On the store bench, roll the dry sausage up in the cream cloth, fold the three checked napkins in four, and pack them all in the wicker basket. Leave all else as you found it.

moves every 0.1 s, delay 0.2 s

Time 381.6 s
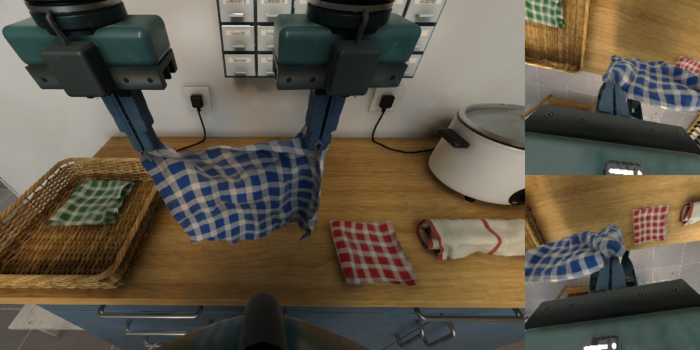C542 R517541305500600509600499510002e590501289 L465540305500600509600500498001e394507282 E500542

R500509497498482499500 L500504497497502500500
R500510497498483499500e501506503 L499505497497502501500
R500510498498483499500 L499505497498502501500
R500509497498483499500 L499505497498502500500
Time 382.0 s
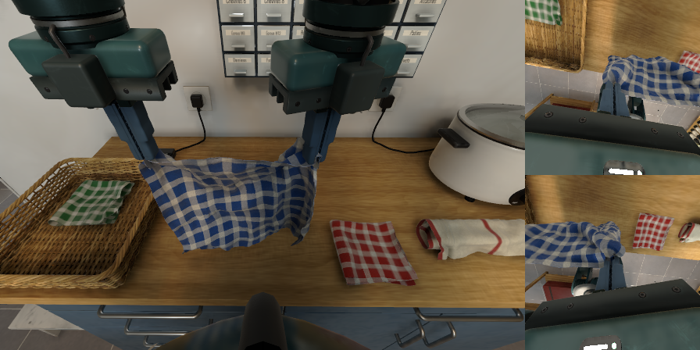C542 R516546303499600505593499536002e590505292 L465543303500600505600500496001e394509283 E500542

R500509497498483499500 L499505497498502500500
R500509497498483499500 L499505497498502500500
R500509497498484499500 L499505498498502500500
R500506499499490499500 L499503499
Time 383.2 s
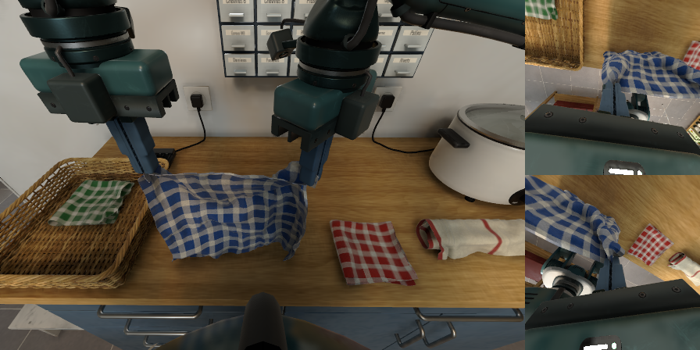C542 R516552301500600500571500571002e590511295 L464546301500600500600500491001e393511283 E500542

hold
hold
R508501499500503499500 L506500499
R514502498500505499500 L513499498
R517503498500506500500 L517499498
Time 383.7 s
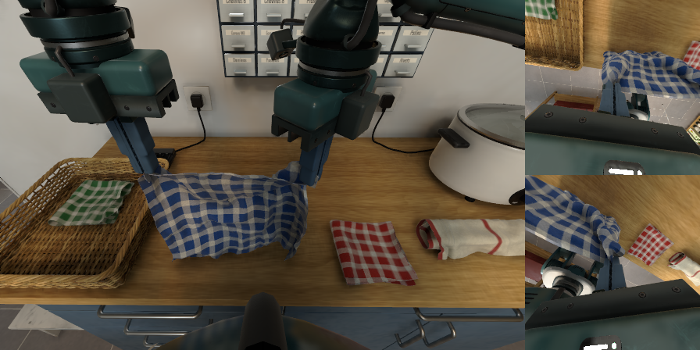C542 R516552301500600500571500571002e590511295 L464546301500600500600500491001e393511283 E500542

R517503498500507500500e516500491 L517499498
R517503498500507500500 L516500498
R516502498500506499500 L516500498
R516502498500506499500 L517500498
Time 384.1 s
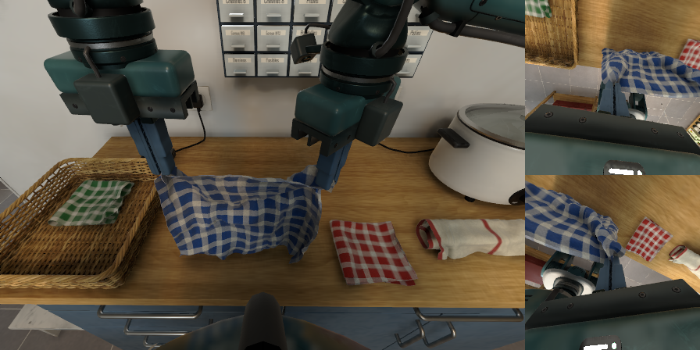C542 R523554300500600500578500563002e598512291 L472546300500600500600500491001e399508287 E500542

R516502498500506500500 L516499498e514492505
R514503498500506500500 L514500498
R512504498500505500500 L512501498
R508506499500504499500 L508502500
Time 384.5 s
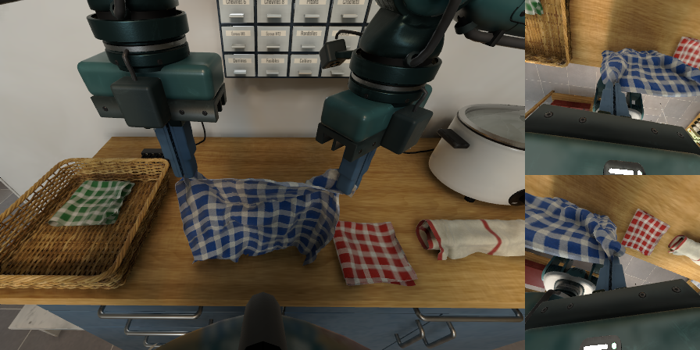C542 R530555299500600500583500556002e604514288 L479546299500600500600500491001e405506290 E500542

R503507500500504499500 L504504500
R500508501500503500500 L500505500
R498508501500503500500 L498506501
R497508501500503500500 L498506501
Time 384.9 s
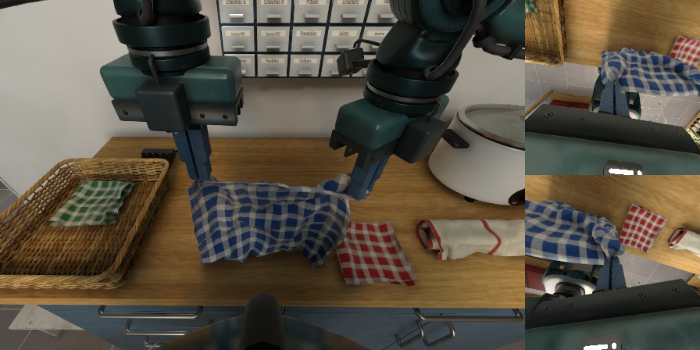C542 R533557299501600500586499551002e605515287 L482548299500600500600500491001e407506291 E500542

R496507502500503500500 L496506502
R495506503500504500500 L494506502
R494506503500505500500 L493506503
R492506504500505500500 L493505504
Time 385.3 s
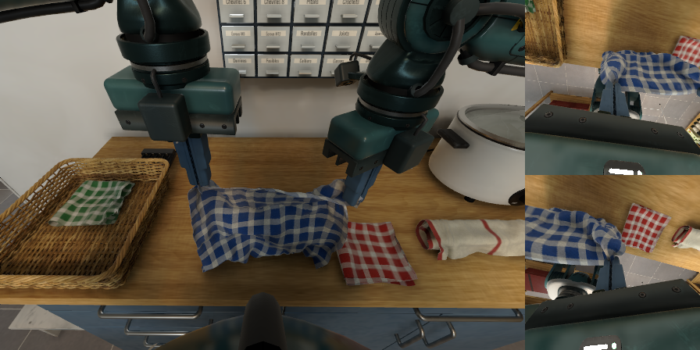C542 R532561299501600500588499547002e605516288 L481550300500600500600500491001e406507291 E500542

R492506505500505500500 L492505505500499501500
R491505505500504500500 L491506505
R491505504500504501500e493497503 L491506504
R492505505500505501500 L492506504
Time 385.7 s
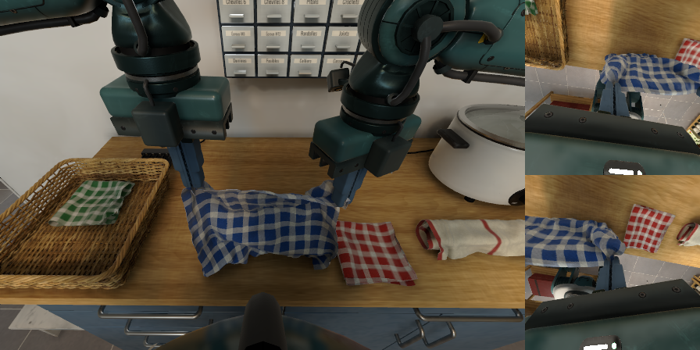C542 R529563301501600500591499540002e602517290 L478553301499600500600501492001e403509291 E500542

R492504505500505500500 L492506505
R493505507501505500500 L493506507500499500500
R493505508501505500500 L493507508501499500500
R494505509501504500500 L493508509e494503497
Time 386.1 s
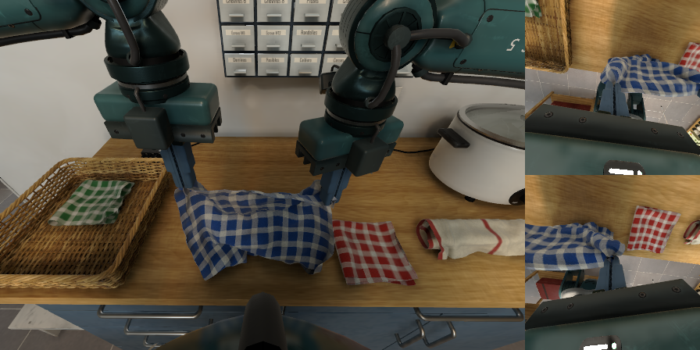C542 R525565303500600500594500534002e599515292 L474555303499600500600501492001e400512290 E500542

R494505509502504500500 L494509509501499500500
R494505510502505501500 L494508509502499500500
R494505510502505501500 L493508510502499500500
R495505510501504500500 L494508510
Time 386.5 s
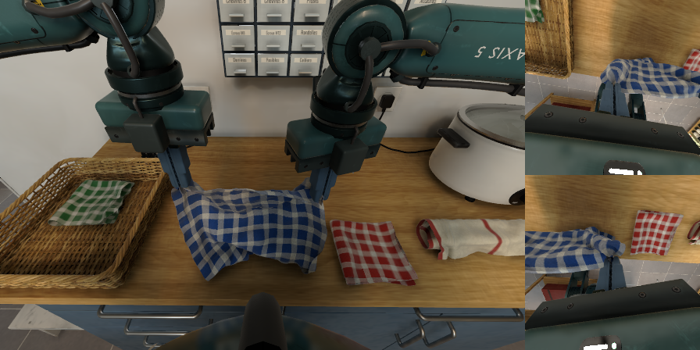C542 R522567307501600502596499528002e596516294 L471558307499600501600501494001e398513289 E500542

R494505509501505500500 L494508509501499500500
R494505510502505500500 L494509510502499500500
R495505511502505500500 L495509511
R496506513502505500500 L496510513502499500500
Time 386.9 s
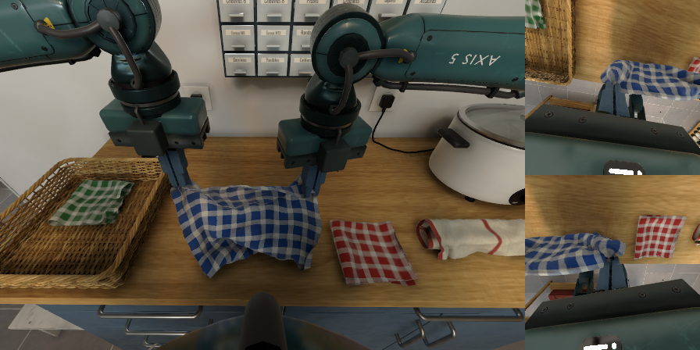C542 R520570311500600504598499521002e593517296 L468562311499600503600501496001e396516288 E500542

R498507515503505501500 L497511515503499499500
R498507516503506501500 L497511516503499499500
R498507517503506501500 L497511516503499500500
R499508517503506501500 L498511517503499500500
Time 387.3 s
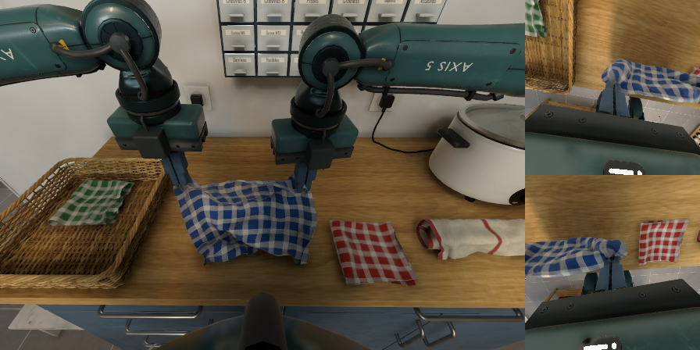C542 R518573318500600508599499512002e591518298 L466567318500600507600500497001e395520289 E500542

R499508517503506500500 L499511517503499500500
R499508517503505500500 L499511517503499500500e501502502
R499508517503505501500 L498511518503499500500
R500508518503504501500 L498511519503500500500
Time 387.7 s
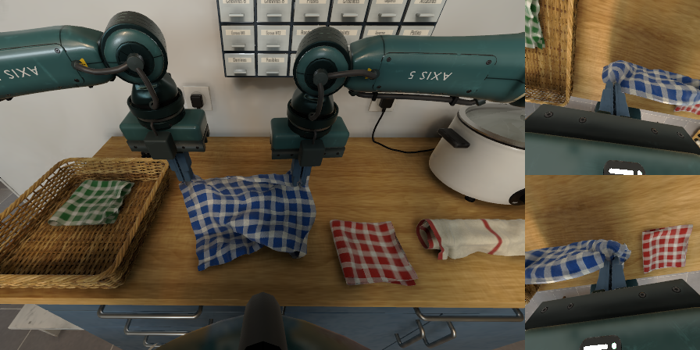C542 R517576325500599511600499504002e589520299 L465571324500599511600500499001e395522290 E500542

R500508519502501500500 L500511519503500500500
R499508520502500500500 L500511519503500500500
R499507520503500500500e496501502 L499511519503500500500
R500507520503500500500 L500510520
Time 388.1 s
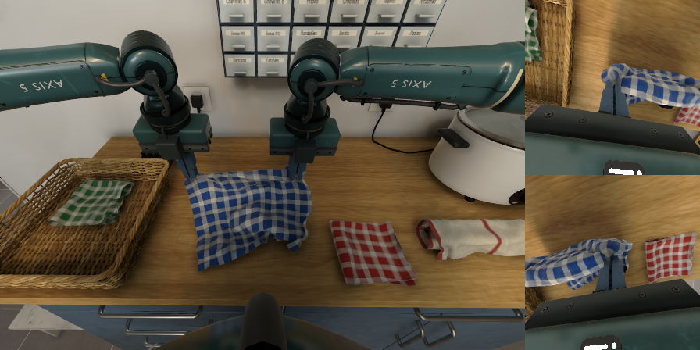C542 R517579333500599515600500499002e588522300 L465577333500599515600500500001e396524292 E500542

R500507520503500500500 L500510520502500500500
R501508520 L500511520503500500500
R500508518502500500500 L500511518503501500500
R500505511 L500506511
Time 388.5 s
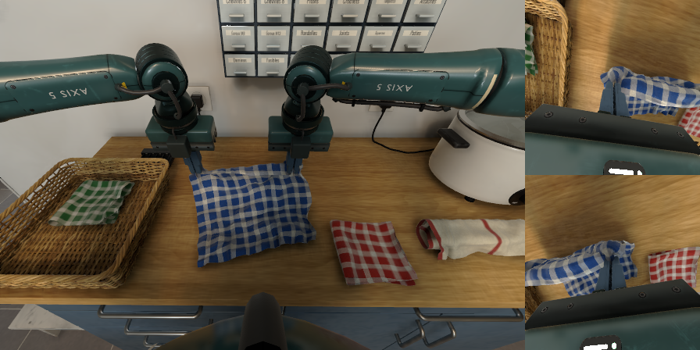C542 R517583341500598519600500499002e585523301 L465581341500598518600500500001e399526294 E500542

L500501504
hold
hold
hold
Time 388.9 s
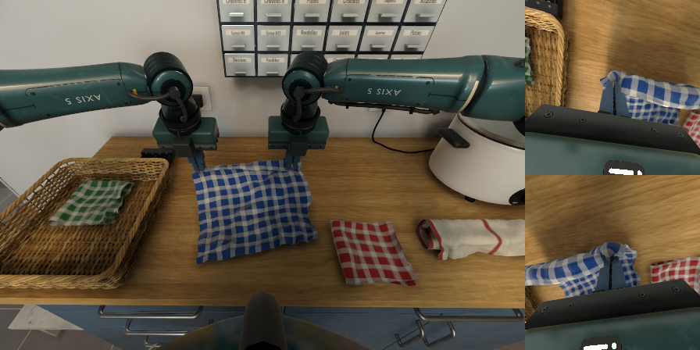C542 R517585346500598521600500500002e584525302 L465584346500598521600500499001e400528295 E500542

R501501498499498500500 L502502493499498500500
R502502496498497499500 L504503487497496500500
R502503495497496499500 L504503485497495499500
R502504495496495499500 L505503484497495499500
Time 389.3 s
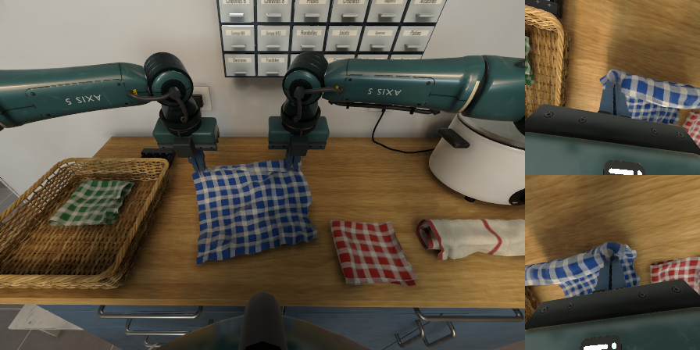C542 R517585346500598520600500501002e584525302 L466585344500598520600500502001e400528295 E500542

R503504495497495499500 L505504485497496499500
R503504494497496499500 L505505485496496499500
R503506492497497500500 L504506484496496499500
R502507490497497500500 L504507483497497500500e500499500
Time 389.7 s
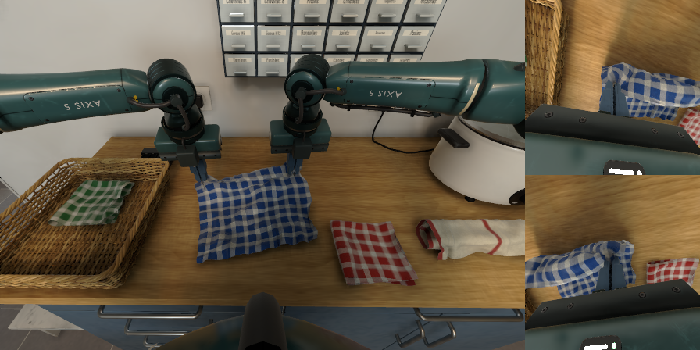C542 R518587344500599515600498508002e585526302 L467586339500599516600499508001e400528295 E500542

R502508489497497499500 L504508483497497500500e500499500
R503509488497497499500 L504509483497497499500
R503510487497497500500 L504511483497497499500
R503510488497497500500 L504511484497497500500
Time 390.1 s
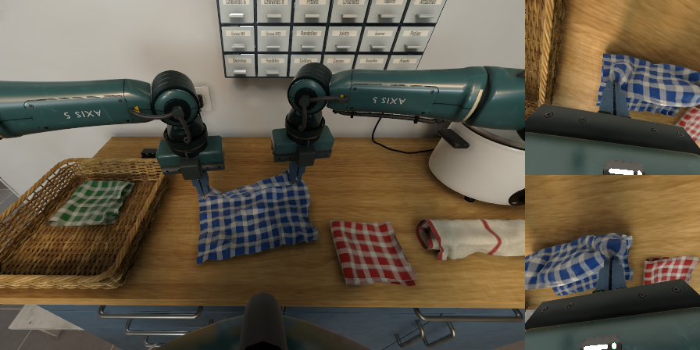C542 R519590340501599511599498513002e586527302 L469589331499599511599499513001e400529295 E500542

R503511488496497500500 L504511484496497500500
R503512487496498500500 L504512485496498500500
R503513487497499500500 L504514486497499500500
R504514487497499500500 L504514486497499500500
